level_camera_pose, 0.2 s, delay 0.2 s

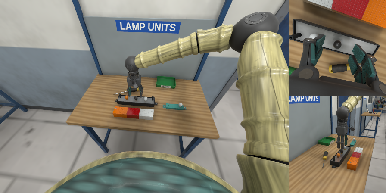R -66 550 541, 0 100 0, -99 0 10, 70. Camera 656, 0 73 68, 100 0 0
R484637385500600500401500510070

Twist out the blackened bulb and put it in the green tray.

R484637386500600501401500515070
